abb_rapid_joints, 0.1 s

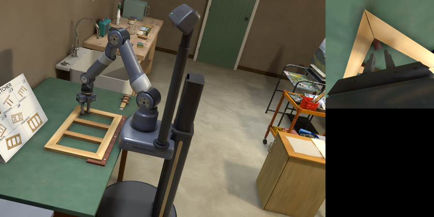R joints 18 44 100 1 36 27, 441 -119 38, -1 2 -100, -71 -70 0, 27. Torso joints 538. Base. Camera -11 1493 1002, -1 -89 -46, -98 -9 20
MoveAbsJ [17.9,44.5,100.4,1.3,36.3,26.7], vmax, fine, tool0;
g_MoveTo 27.4;
Set_torso [537.8];
Set_base [0.0,0.0,0.0];

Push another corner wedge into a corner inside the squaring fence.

MoveAbsJ [17.7,41.2,101.0,1.2,38.8,26.9], vmax, fine, tool0;
Set_base [0.1,0.0,0.0];
